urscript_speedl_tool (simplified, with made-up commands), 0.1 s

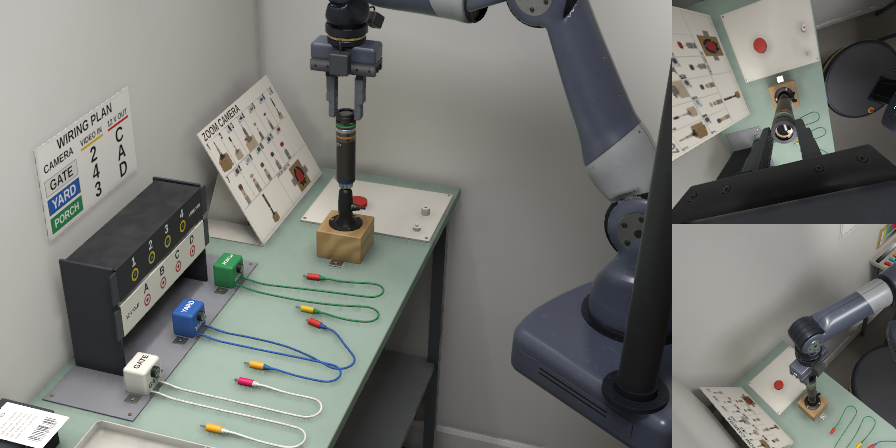R 15 642 1549, -1 100 0, 95 1 -31, 34. Camera 912, 0 49 87, 100 0 0

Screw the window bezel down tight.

speedl(in_tool([0.000, 0.000, 0.000, 0.00, 0.00, 2.18]), a=5)
rq_move(186)
